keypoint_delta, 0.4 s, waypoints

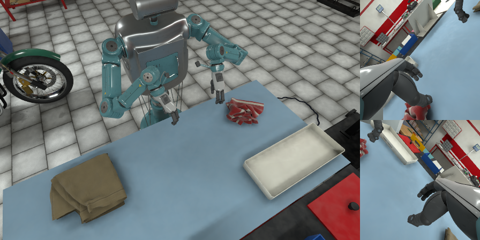R -64 743 569, -2 100 3, 62 4 -78, 55, tips 15 12 125, 21 82 126, 4 82 125. L 165 744 693, -1 100 3, -28 -3 96, 56, tips 15 -11 124, 21 -82 125, 4 -82 125. Base. Camera 956, -2 81 59, 100 2 0

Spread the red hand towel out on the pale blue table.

R500500500497499504502500497t500500500i500500499 L500500500t500500500i500499500m500500500 B498617500
